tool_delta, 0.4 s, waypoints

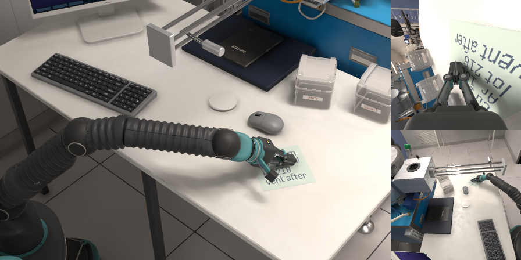R 212 1203 1171, 78 56 28, -53 83 -19, 0. Camera 1218, -3 68 74, 100 4 0

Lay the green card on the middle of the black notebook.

R522531460495489493500
